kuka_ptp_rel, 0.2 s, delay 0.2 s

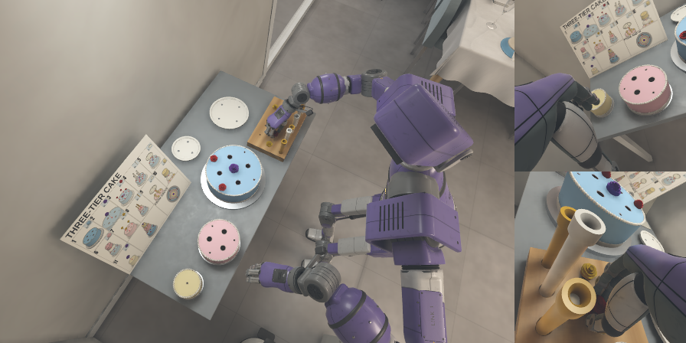R joints 32 58 -25 98 76 -47 -35, 444 -296 775, 0 -1 -100, 71 71 0, 25, tips 15 25 124, 24 65 125, 6 64 125, -10 40 65. L joints -36 74 58 139 59 -64 40, 372 341 982, 0 0 -100, -100 0 0, 96, tips 15 12 123, 21 -106 124, 4 -106 125, -13 -107 122. Torso joints 443. Base. Camera 464 466 1901, 1 -44 -90, -98 -20 8

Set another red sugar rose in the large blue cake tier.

R: PTP_REL {A1 2.94, A2 0.07, A3 -0.35, A4 5.38, A5 -3.51, A6 -3.72, A7 7.51}
R: GRIP(8.7)
R: SET_thumb({thumb_x 0.5, thumb_y 1.7, thumb_z -0.3})
R: SET_ring({ring_x 0.0, ring_y 0.1, ring_z -2.3})
L: PTP_REL {A1 0.00, A2 0.02, A3 -0.02, A4 -0.06, A5 0.02, A6 0.04, A7 -0.03}
